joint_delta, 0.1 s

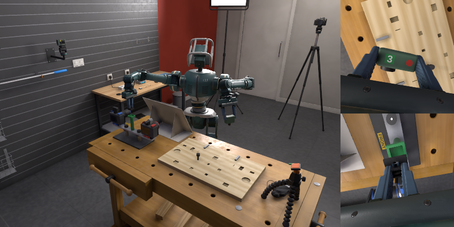R joints 116 50 -109 62 -76 99 -59, 538 -427 284, 0 0 -100, 93 -36 0, 16. L joints 112 36 -100 69 -97 91 67, 619 303 319, 32 25 -91, 60 -80 0, 62. Torso joints 480. Base. Camera 2076 356 969, -87 -27 -40, -29 96 -1

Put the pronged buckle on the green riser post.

R500500499500499501500484 L501501501501500500500490 B500501501
